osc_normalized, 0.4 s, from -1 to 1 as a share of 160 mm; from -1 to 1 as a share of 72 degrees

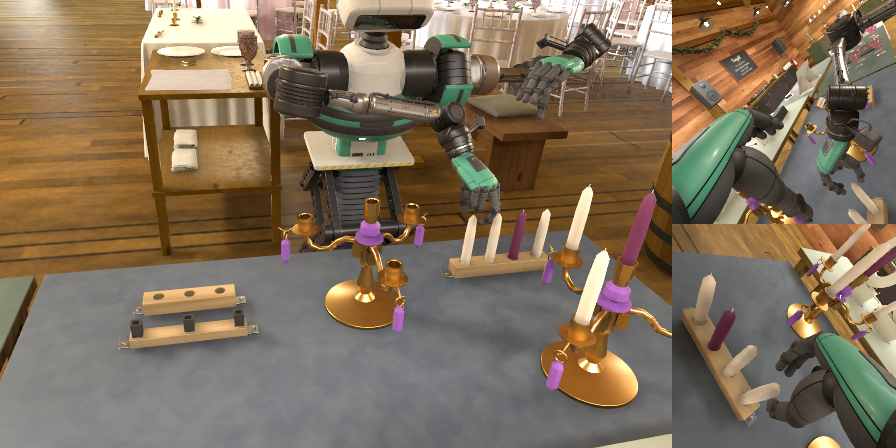R 423 154 162, -1 0 -100, 88 48 -1, 37, tips 15 21 125, 23 72 126, 6 72 126, -10 40 66, -22 39 60. L 382 263 392, 25 -44 -87, -43 75 -50, 96, tips 15 12 123, 21 -106 124, 4 -106 125, -13 -107 122, -28 -104 102. Base. Camera 1386 -409 716, -85 21 -49, 22 97 4

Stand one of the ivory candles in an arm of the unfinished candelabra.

[0.003, 0.001, -0.222, 0.000, 0.000, 0.000, 0.58, 0.001, 0.035, 0.000, 0.000, -0.056, 0.000, 0.000, -0.046, 0.000, 0.000, 0.000, 0.000, 0.000, 0.000, 0.000, 0.000, 0.000, 0.000, 0.000, 0.000, 0.000, -1.00, 0.000, 0.000, 0.000, 0.000, 0.000, 0.000, 0.000, 0.000, 0.000, 0.000, 0.000, 0.000, 0.000, 0.000, 0.000, 0.000, 0.000, 0.000]
